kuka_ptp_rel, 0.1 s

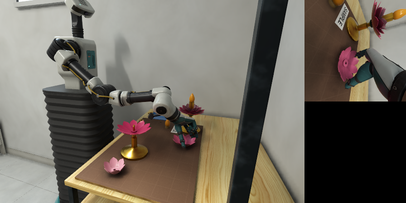R joints 48 6 53 33 -63 -84, 699 -232 39, 45 -20 -87, 41 91 0, 96, tips 15 -10 124, 24 104 125, 6 105 125, -10 40 66, -22 39 59. Torso joints 387. Base. Camera 696 -953 407, -23 94 -26, 97 24 1

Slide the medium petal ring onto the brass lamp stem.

GRIP(85.6)
SET_thumb({thumb_x 0.0, thumb_y 13.1, thumb_z 0.8})
SET_index({index_x -0.1, index_y -11.9, index_z 0.0})
SET_middle({middle_x 0.0, middle_y -11.8, middle_z 0.0})
